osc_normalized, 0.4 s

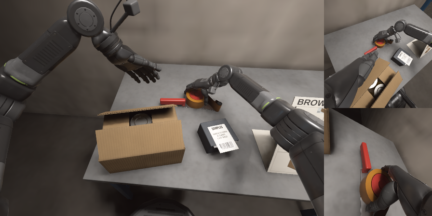R 647 -123 35, 0 0 -100, 57 82 0, 96, tips 17 -10 123, 21 113 119, 4 109 125, -13 104 122, -35 89 109. L 421 86 292, -56 -40 -72, -83 26 50, 29, tips 55 -104 74, 27 -143 97, 4 -153 102, -18 -145 97, -40 -123 85. Base. Head 5 47. Camera 101 7 597, 64 6 -77, 9 -100 -1

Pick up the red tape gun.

[0.002, -0.002, 0.335, 0.000, 0.000, 0.000, -0.88, -0.006, -0.001, 0.000, 0.000, 0.000, 0.000, 0.000, 0.000, 0.000, 0.000, 0.000, 0.000, 0.000, 0.000, 0.000, 0.003, -0.001, -0.001, 0.000, 0.000, 0.000, 0.38, 0.000, 0.000, 0.000, 0.000, 0.000, 0.000, 0.000, 0.000, 0.000, 0.000, 0.000, 0.000, 0.000, 0.000, 0.000, 0.000, 0.000, 0.000, 0.000, 0.000]
